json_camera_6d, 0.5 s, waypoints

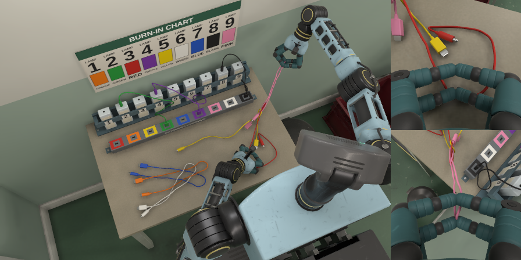R 336 -246 1360, -31 66 68, -89 -46 4, 0, tips 19 -4 109, 19 6 110, -19 6 110, -19 -5 109. L 227 104 1391, 53 -18 83, 69 66 -30, 0, tips 19 5 109, 19 -6 109, -19 -6 107, -19 5 108. Base. Camera 2125, -1 -41 -91
{"right": {"position": [0.336, -0.246, 1.360], "rotation": [-0.336, 0.592, -0.733, -0.888, -0.459, 0.037], "gripper": 0.000, "thumb": [0.019, -0.004, 0.109], "index": [0.019, 0.006, 0.110], "middle": [-0.019, 0.006, 0.110], "ring": [-0.019, -0.005, 0.109]}, "left": {"position": [0.227, 0.104, 1.391], "rotation": [0.487, -0.733, -0.476, 0.693, 0.655, -0.300], "gripper": 0.000, "thumb": [0.019, 0.005, 0.109], "index": [0.019, -0.006, 0.109], "middle": [-0.019, -0.006, 0.107], "ring": [-0.019, 0.005, 0.108]}, "base": [0.000, 0.000, 0.000]}

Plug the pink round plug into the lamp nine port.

{"right": {"position": [0.346, -0.258, 1.358], "rotation": [-0.281, 0.614, -0.738, -0.876, -0.479, -0.064], "gripper": 0.000, "thumb": [0.019, 0.002, 0.104], "index": [0.019, -0.005, 0.101], "middle": [-0.019, -0.004, 0.101], "ring": [-0.019, 0.004, 0.102]}, "left": {"position": [0.227, 0.107, 1.393], "rotation": [0.485, -0.735, -0.474, 0.693, 0.653, -0.304], "gripper": 0.000, "thumb": [0.019, 0.000, 0.105], "index": [0.019, 0.002, 0.103], "middle": [-0.019, 0.001, 0.103], "ring": [-0.019, -0.001, 0.103]}, "base": [0.000, 0.000, 0.000]}
